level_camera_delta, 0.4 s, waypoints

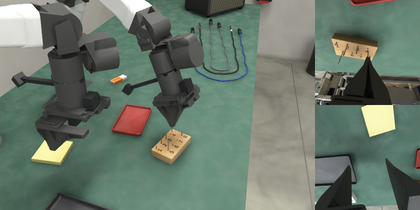R -204 409 476, 1 100 -4, 26 3 96, 75. L 39 467 593, 34 91 -22, 55 0 84, 1. Camera 523, 0 57 82, 100 -1 0

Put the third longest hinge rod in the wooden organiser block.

R500500500 L497504500499496502499
